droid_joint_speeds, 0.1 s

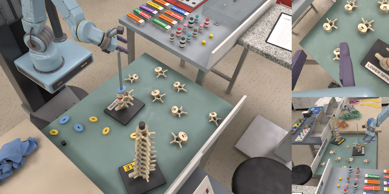R joints -25 8 -26 128 82 44 48, 519 117 240, 59 57 -57, 69 -72 0, 58. Torso joints 385. Base. Camera 1070 -514 967, -35 51 -78, 81 59 2

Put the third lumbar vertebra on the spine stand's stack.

[-0.14, 0.13, -0.04, -0.01, 1.05, -0.62, -0.10, 0.28, 0.000, 0.000, 0.000, 0.00]
